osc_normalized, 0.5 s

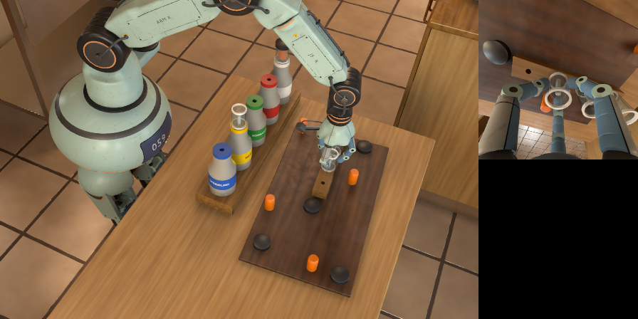R 550 140 76, 0 0 -100, 8 100 0, 34, tips 0 -24 147, 21 12 148, -22 13 148. Base. Camera 725 -801 1145, -28 59 -76, 90 44 1

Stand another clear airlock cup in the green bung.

[-0.066, 0.000, 0.316, 0.014, 0.000, -0.049, 0.77, 0.000, 0.059, -0.023, -0.073, -0.041, -0.038, 0.066, -0.040, -0.042, 0.000, 0.000, 0.000]
